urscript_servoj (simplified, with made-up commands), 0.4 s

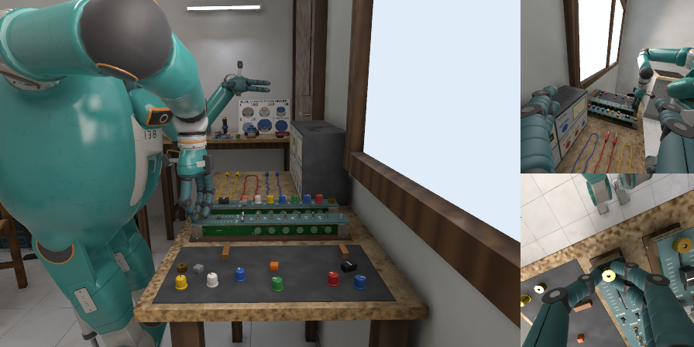R joints 80 60 -89 137 -108 75 -153, 275 -152 58, 1 0 -100, 34 94 0, 9, tips 0 -14 146, 12 12 147, -12 11 147. L joints 19 38 37 111 -60 91 -128, 368 293 339, 29 -96 -7, -96 -29 4, 126, tips 0 75 145, 12 -74 147, -12 -74 147. Torso joints 486. Base. Camera 425 -809 314, -1 97 -25, 100 1 -2
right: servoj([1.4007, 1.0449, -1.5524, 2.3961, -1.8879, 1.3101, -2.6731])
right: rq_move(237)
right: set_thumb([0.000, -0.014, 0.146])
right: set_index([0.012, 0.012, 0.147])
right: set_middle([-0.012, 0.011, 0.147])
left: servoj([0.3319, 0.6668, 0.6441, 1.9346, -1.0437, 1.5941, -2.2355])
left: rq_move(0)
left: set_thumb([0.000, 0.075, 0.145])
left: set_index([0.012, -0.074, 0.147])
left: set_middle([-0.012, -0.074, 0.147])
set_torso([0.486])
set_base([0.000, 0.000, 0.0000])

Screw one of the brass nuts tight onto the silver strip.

right: servoj([1.3169, 1.0373, -1.4644, 2.3998, -1.9045, 1.3753, -1.8322])
right: rq_move(255)
right: set_thumb([0.000, -0.004, 0.142])
right: set_index([0.012, 0.005, 0.144])
right: set_middle([-0.012, 0.005, 0.144])
left: servoj([0.3305, 0.6655, 0.6423, 1.9330, -1.0452, 1.5948, -2.2368])
